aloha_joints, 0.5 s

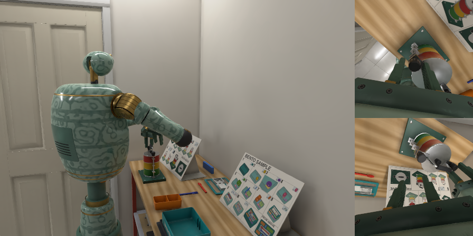R joints 49 36 -61 129 87 -122 119, 389 -112 1117, 35 13 -93, 2 99 15, 37. L joints 52 7 -56 79 93 -132 -81, 465 40 1043, -1 0 -100, -4 -100 0, 38. Torso joints 507. Base. Camera -786 -1116 1539, 80 58 -17, 59 -81 0
[0.905, 0.125, -0.969, 1.383, 1.623, -2.300, -1.409, 0.35, 0.864, 0.623, -1.056, 2.244, 1.527, -2.132, 2.074, 0.34, 0.507, 0.000, 0.000, 0.000]

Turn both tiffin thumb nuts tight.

[0.954, 0.196, -0.953, 1.543, 1.734, -2.397, -1.279, 0.35, 0.861, 0.622, -1.057, 2.243, 1.522, -2.130, 2.072, 0.34, 0.508, 0.000, 0.000, 0.000]
